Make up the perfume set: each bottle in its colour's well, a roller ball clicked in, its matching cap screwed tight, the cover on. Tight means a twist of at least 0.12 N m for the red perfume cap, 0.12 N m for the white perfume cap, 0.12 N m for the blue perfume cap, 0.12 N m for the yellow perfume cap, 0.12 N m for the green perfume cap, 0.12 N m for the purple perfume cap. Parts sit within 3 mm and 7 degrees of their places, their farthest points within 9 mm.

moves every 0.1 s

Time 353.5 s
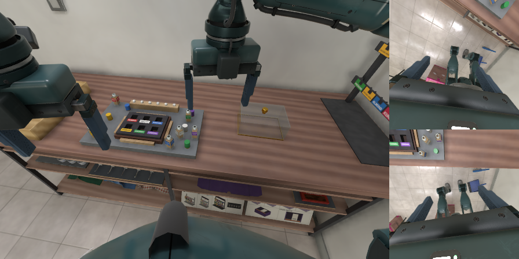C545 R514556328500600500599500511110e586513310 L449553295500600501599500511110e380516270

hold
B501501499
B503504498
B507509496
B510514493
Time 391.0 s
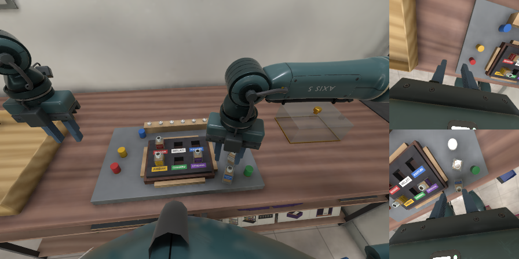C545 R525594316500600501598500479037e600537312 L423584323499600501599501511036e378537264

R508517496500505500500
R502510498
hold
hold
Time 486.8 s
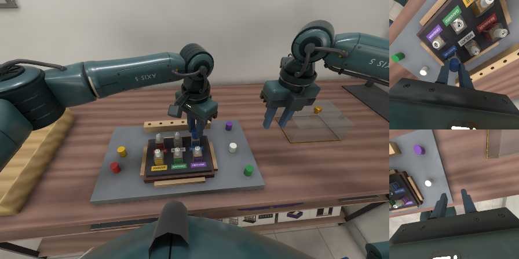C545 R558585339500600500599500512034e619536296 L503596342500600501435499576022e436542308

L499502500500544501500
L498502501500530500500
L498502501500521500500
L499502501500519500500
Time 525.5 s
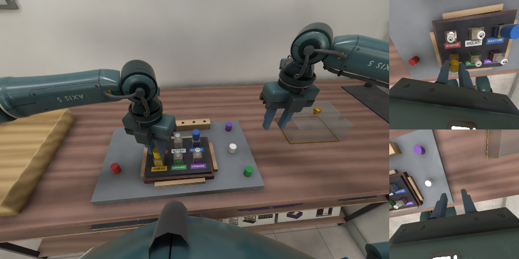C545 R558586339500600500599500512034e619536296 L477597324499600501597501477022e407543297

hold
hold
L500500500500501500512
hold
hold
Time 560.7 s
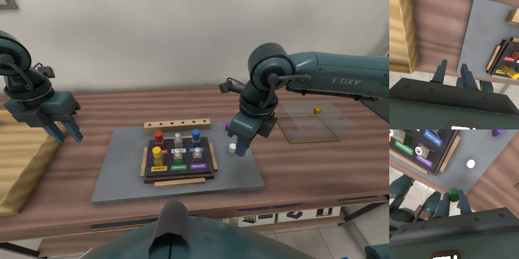C545 R532588322501600500559500581021e607537307 L423585324499600501600500507034e378538264

R449492507500483500500
R446498507500483500500
R447500506500484500500
R449501506500485501500
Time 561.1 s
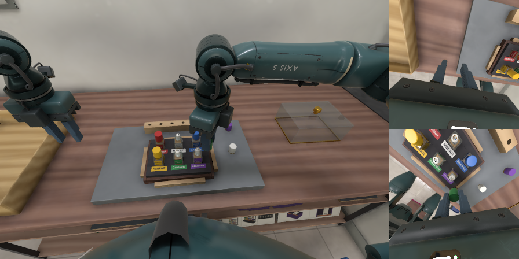C545 R510587324502600499538500592021e586534318 L423585324499600501600500507034e378538264

R454502506501486501500
R460503505501487501500
R469506504500490500500
R478511503500494500500
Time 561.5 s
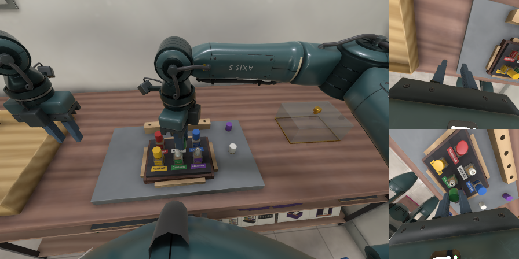C545 R494589325501600499522500597021e570536322 L423585324499600501600500507034e378538264

R487511502500497500500
hold
R499501500
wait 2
R500501500
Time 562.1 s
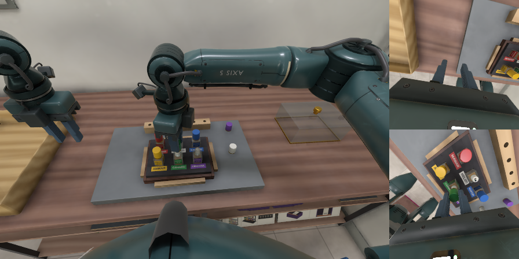C545 R492591326501600500521500598021e566537322 L423585324500600501600500507034e378538264

R500502500501500501500
R500504500
R501505500
R501506500
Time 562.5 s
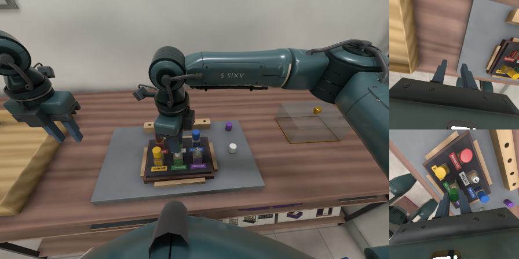C545 R492592326500600501521499598021e567538322 L423585324500600501600500507034e378538264

R500506500
R500506500
R500506500
R500506500
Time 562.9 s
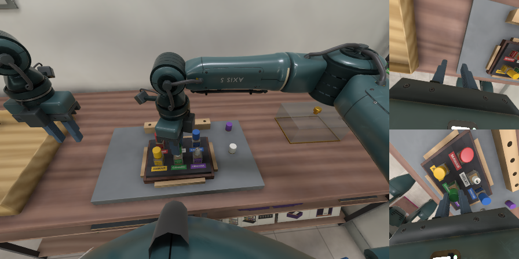C545 R492595326500600501521499598021e567539322 L423585324500600501600500507034e378538264

R500506500
R500506500
hold
hold
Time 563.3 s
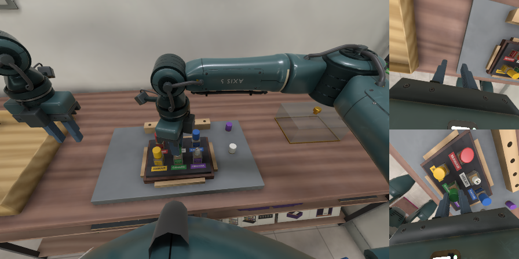C545 R492595326500600501521499598021e567539323 L423585324500600501600500507034e378538264

R500507499499522499500e500499500
R500507499499545500500
R500502500500557500500 L500500500
R500502500500554500500
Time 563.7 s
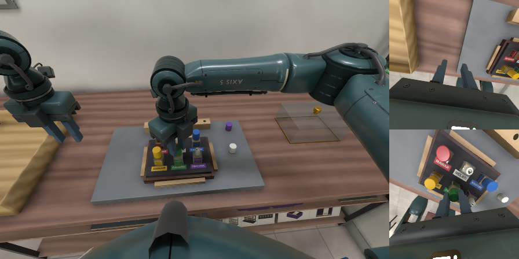C545 R492596326501600501565499576021e567539322 L423585324500600501600500507034e378538264

R500502500500535500500
R500502500500514500500
hold
hold
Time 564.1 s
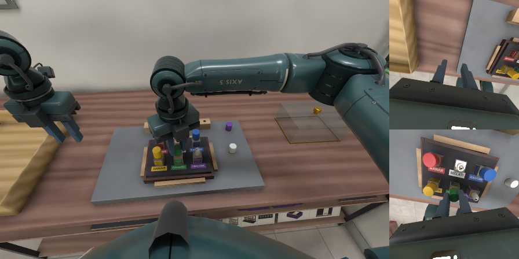C545 R492596326501600501586499552021e566539322 L423585324500600501600500507034e378538264

R500502500500521500500
R500502500500543500500
R500502500500554500500
R500502500500554500500
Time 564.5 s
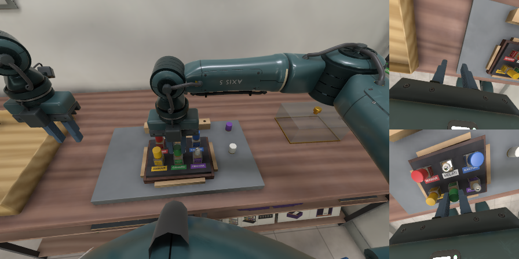C545 R492596325501600500600499497021e566539322 L423585324500600501600500507034e378538264

R500502500500555500500
R500502500500555500500
R501502500500555500500
R501502500500555500500e500498500
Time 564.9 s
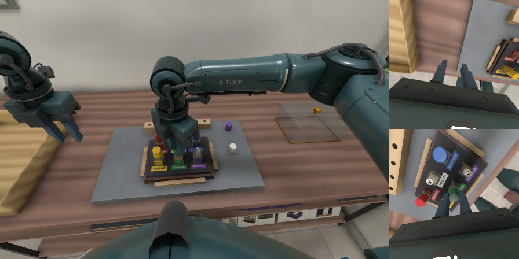C545 R492596326501600501576500434021e566539322 L423585324500600501600500507034e378538264

R501502500500554500500
R500502500500554500500
R500502500499555500500
R500502500499555500500
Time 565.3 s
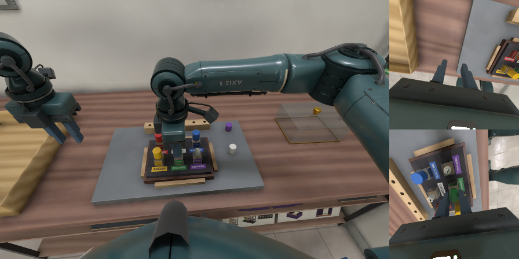C545 R492597326500600500499500400021e566539322 L423585324500600501600500507034e378538264

R501502500500555500500e499498500
R500502499500555500500
R500502499500555500500
R500502499499555500500
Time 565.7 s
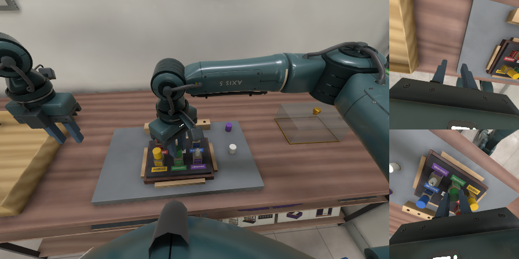C545 R492597326500600501429501430021e566538322 L423586324500600501600500507034e377539264

R500502500499554500500
R500502500499554500500e499497500
R500502499500555500500
R500502499500555500500
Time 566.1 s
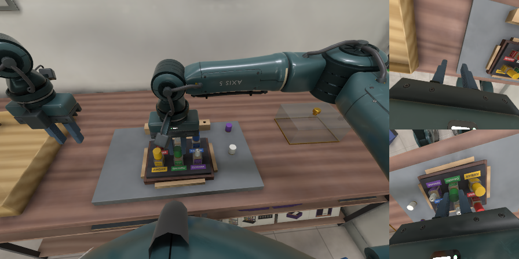C545 R492598326501600500401501490021e566537322 L423586324500600501600500507034e377539264

R500502499500555500500
R500502499499555500500
R500502499499555500500
R500502499500554500500
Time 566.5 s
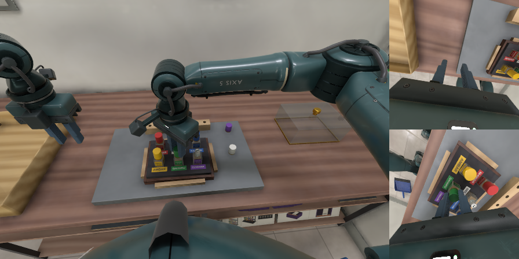C545 R492598326501600500429500570021e566537322 L423586324500600501600500507034e377539264

R500502499500554500500e501495499
R500502500499551500500
R500502500499533500500
R500502500500514500500
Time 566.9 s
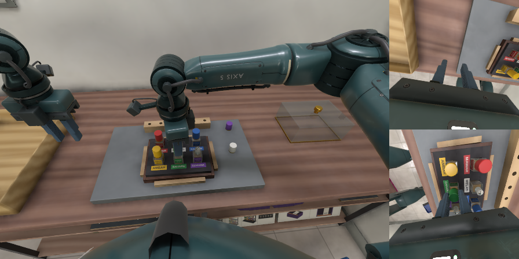C545 R488591324501600500480500598021e563529319 L419579324500600501600500505034e373534265

hold
hold
R500500500
hold
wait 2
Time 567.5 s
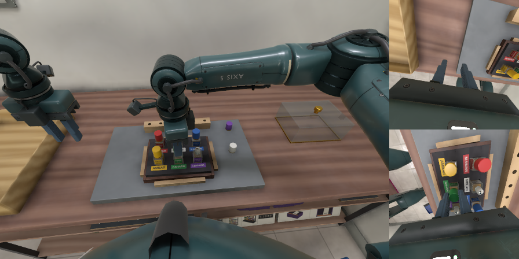C545 R492596326500600500479500598021e566534322 L423584324500600501600500507034e378538264

R500500500500500500510
R500500500500500500508
hold
hold
R500500500500498500500
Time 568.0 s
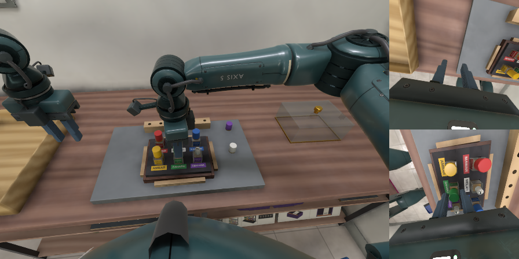C545 R492596326501600500479500598029e566534322 L423584324500600501600500507034e378538264

R500500500500481500500
R499500500500459500500
R499500500500445500500
R500501500500442500500
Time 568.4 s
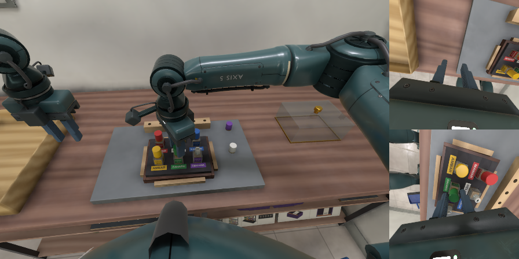C545 R492596326501600500436500577029e566534322 L423584324500600501600500507034e378538264

R500501500500442500500
R500500500500441500500
R500500500500441500500
R500500500500441500500
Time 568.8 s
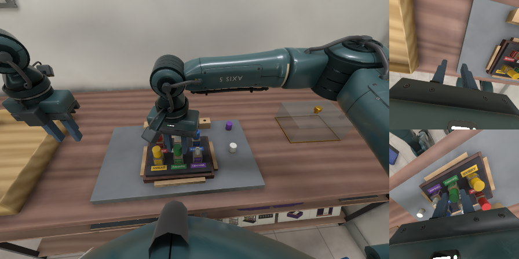C545 R492596326501600500400501505029e566536322 L423584324500600501600500507034e378538264

R500500500500441500500
R500500500500441501500
R500500500500442501500
R500500500500442500500
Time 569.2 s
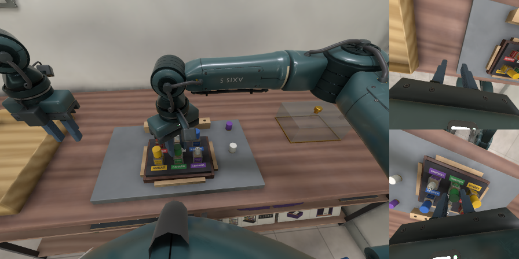C545 R492596326500600500430500429029e567537322 L423584324500600501600500507034e378538264

R500500500501441500500e499498500
R500500500500441500500
R500500500500442500500
R500500500500442500500
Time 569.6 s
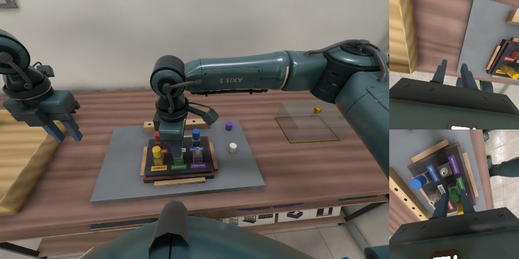C545 R492596326501600500506500400029e566538322 L423584324500600501600500507034e378538264

R500500500500441500500
R500500500500441500500
R500500500500442500500
R500500500500442500500
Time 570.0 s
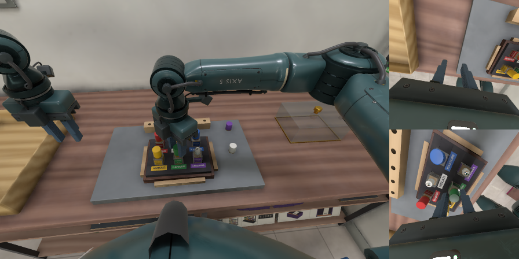C545 R492596326501600500571500430029e566538322 L423584324500600501600500507034e378538264

R500500500500441500500
R500500500500441500500
R500500500500441500500
R500500500500442500500
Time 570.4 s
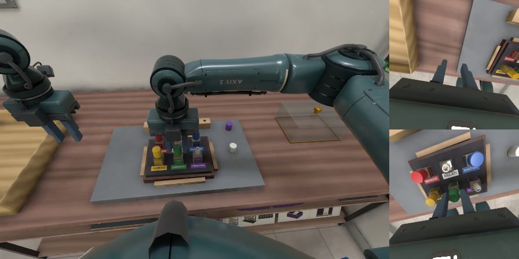C545 R492596326501600500600499505029e566539322 L423584324500600501600500507034e378538264

R500500500500441500500
R500500500500441500500
R500500501500441500500
R500500501500443500500
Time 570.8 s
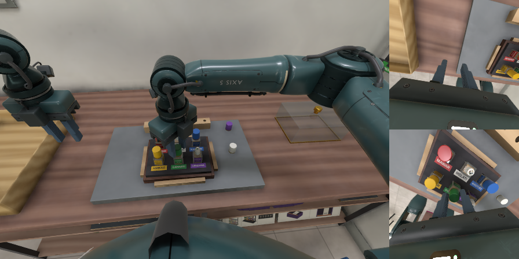C545 R492596326500600500554500584029e567540322 L423584324500600501600500507034e378538264

R500500500500460500500e499498500
hold
R500500500500496500500
hold
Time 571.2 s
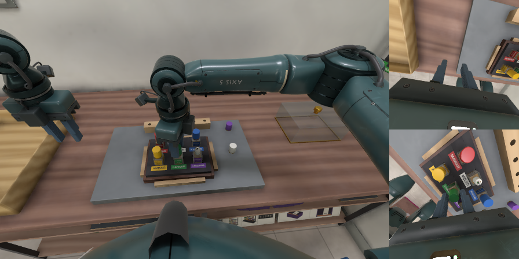C545 R492596326501600500521500598029e566540322 L423584324500600501600500507034e378538264

R500500500
R500500500500501500471
hold
hold
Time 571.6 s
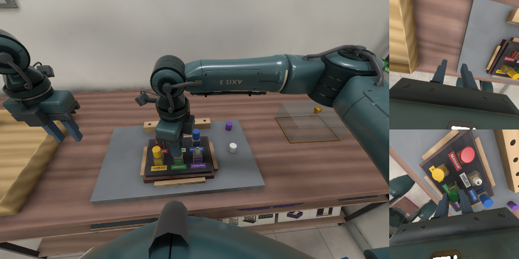C545 R492596326501600500522500598022e567540322 L423584324500600501600500507034e378538264

hold
R500500500500501500500
R500501500500519500500
R500501500500541500500
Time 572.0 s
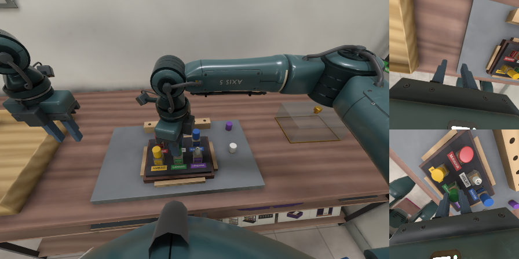C545 R492596326500600500531500595021e567540322 L423584324500600501600500507034e378538264

R500501500500555500500
R500501500500558500500
R500501500500558500500
R500501500500558500500
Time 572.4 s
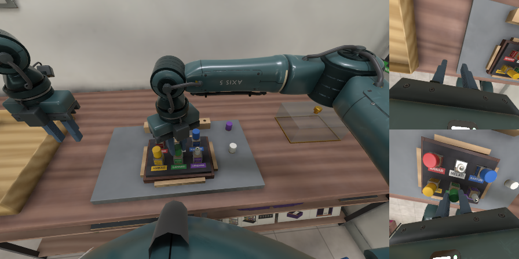C545 R492596326501600500590499544021e566540322 L423584324500600501600500507034e378538264

R500501500500559500500e499498500
R500501500500559500500
R500501500500559500500
R500501500500559500500
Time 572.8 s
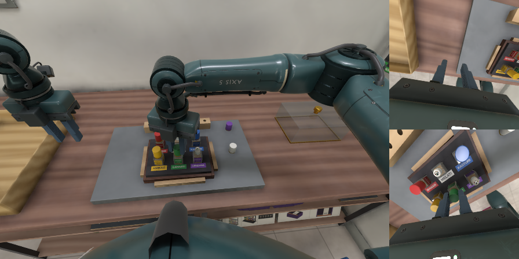C545 R492596326501600500593499463021e566539322 L423584324500600501600500507034e378538264

R500501500500559500500
R500501500500558501500
R500501500500558501500e500497500
R500501500500559500500
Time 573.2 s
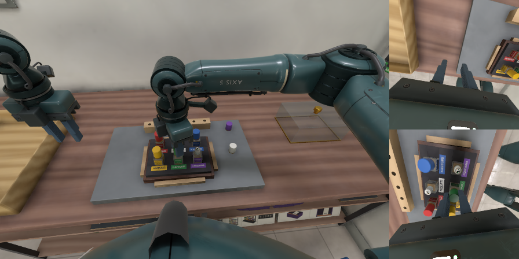C545 R492596326500600500535500406021e567539322 L423584324500600501600500507034e378538264

R500501500500559500500
R500501500500559500500
R500501500500559500500
R500501500500558500500
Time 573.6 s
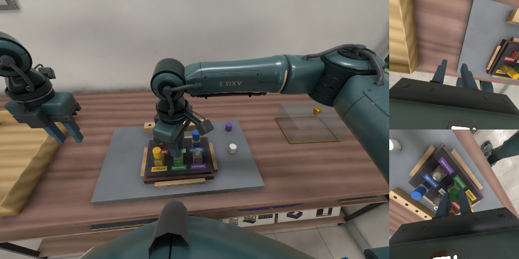C545 R492597326501600500453501412021e566539322 L423585324500600501600500507034e378538264

R500501500500558500500e500496499
R500501500500559500500
R500501500500559500500
R500501500500559500500
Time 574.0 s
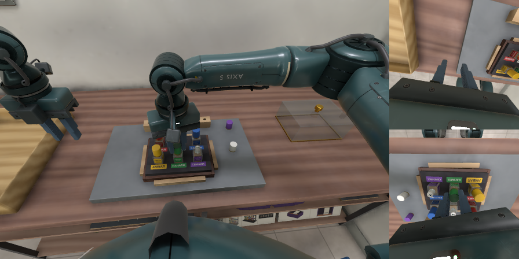C545 R488590324501600500403501477021e563531320 L419578324500600501600500505034e373533265

R500501500500558500500
R500501500500558500500
R500501500500559500500
R500501500500559500500
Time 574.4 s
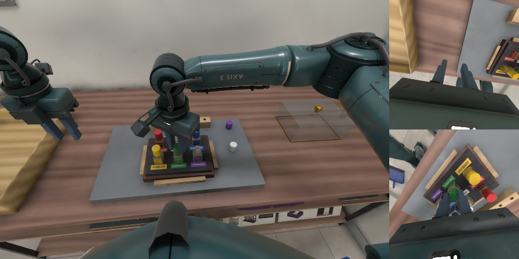C545 R488590324500600500417500556021e563530320 L419578324500600501600500505034e373533265

R500501500500559500500
R500501500500557500500
R500501500500540500500
R500501500500518500500
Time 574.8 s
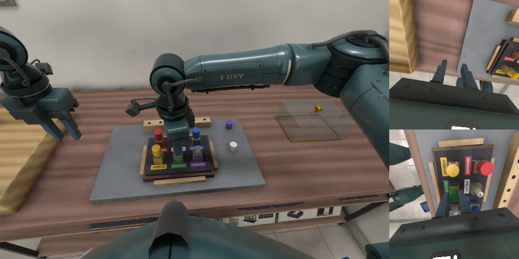C545 R488591324500600501478500597021e562529319 L419578324500600501600500505034e373533265

hold
hold
R500501500500499500510
R500501500500499500508
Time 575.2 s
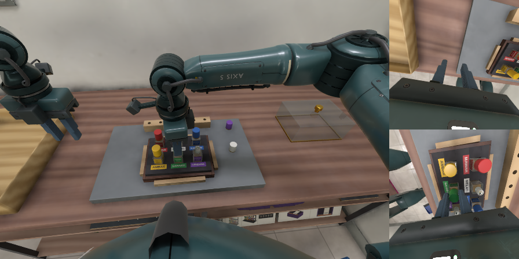C545 R488591324500600501481500598026e562529319 L419578324500600501600500505034e373533265

hold
hold
R500500500500498500500
R500499500500481500500
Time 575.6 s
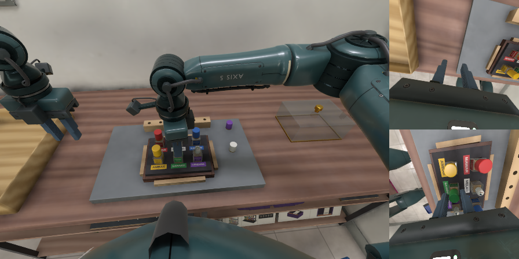C545 R488591324500600501480500598029e562530319 L419578324500600501600500505034e373533265

R500498500500459500500
R500499500500446500500
R500500500500442500500
R500500500500441500500
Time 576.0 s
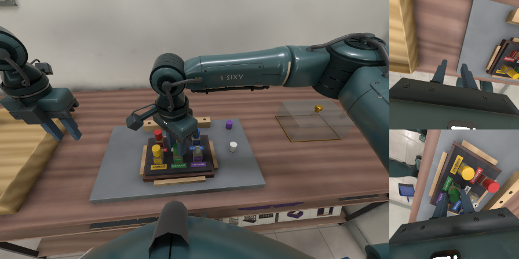C545 R488591324500600500423500564029e563531320 L419578324500600501600500505034e373533265

R500499501500441500500
R500500500500442500500
R500500500500442500500
R500500500500441500500
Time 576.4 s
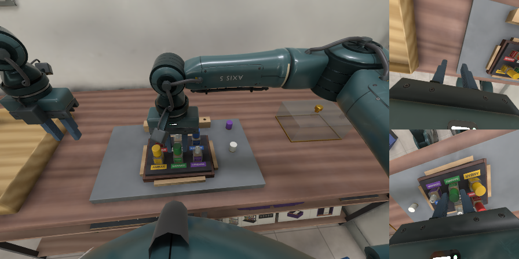C545 R488590324501600500400501496029e563532320 L419578324500600501600500505034e373533265

R500500500500441500500
R500500500500441500500
R500500500500441500500
R500500500500442500500e500500500
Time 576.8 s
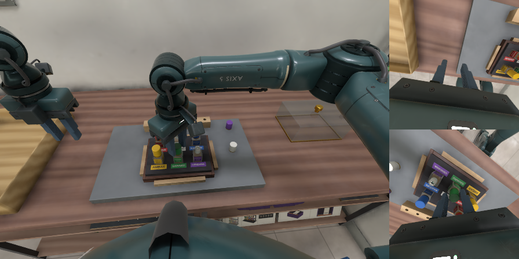C545 R488590324501600500436501423029e563533320 L419578324500600501600500505034e373533265

R500500500500442501500
R500500500500441501500
R500500500500441500500
R500500500501442500500
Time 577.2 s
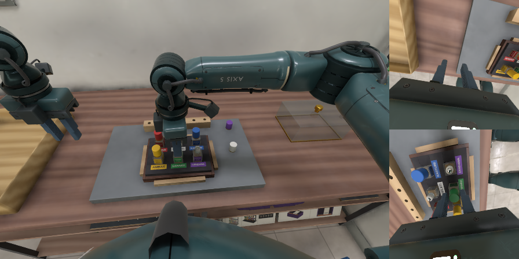C545 R488590324500600500525500403029e563534320 L419578324500600501600500505034e373533265

R500500500500442500500
R500500500500441500500
R500500500500441500500
R500500500500441500500e499498500
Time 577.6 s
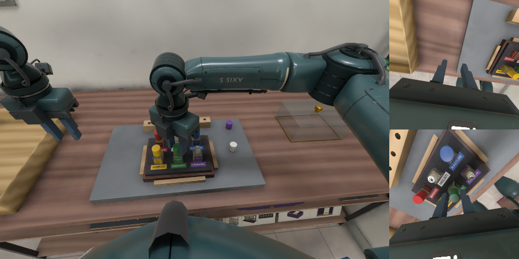C545 R488590324500600500588500453029e563534320 L419578324500600501600500505034e373533265

R500500500500441500500
R500500500500442500500
R500501500500442500500
R500500500500441500500
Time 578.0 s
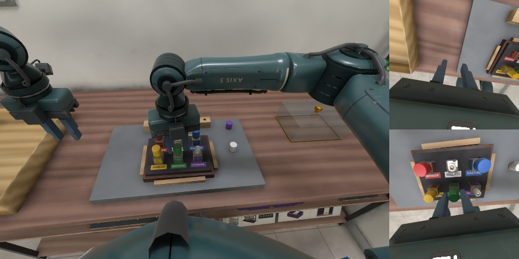C545 R488591324501600500594499534029e563535320 L419578324500600501600500505034e373533265

R500500500500441500500
R500500500500441500500
R500500500500443500500
R500500500500460500500
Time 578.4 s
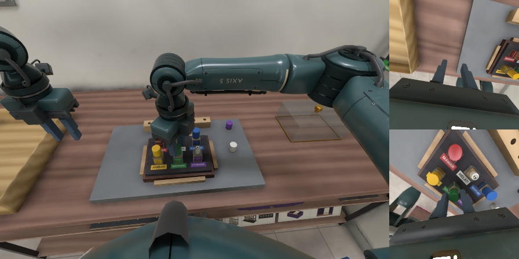C545 R488591324500600500547500588029e563535320 L419578324500600501600500505034e373533265

hold
hold
R500500500501500500500
hold
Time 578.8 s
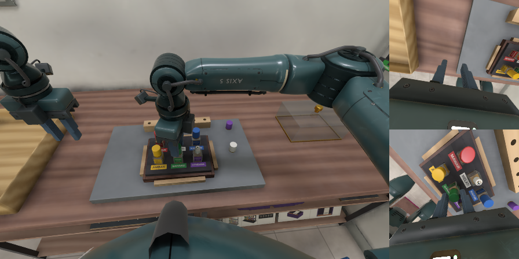C545 R488591324500600500523500597029e563535320 L419578324500600501600500505034e373533265

R500500500500500500500
R500500500500500500471
hold
R500500500500500500500
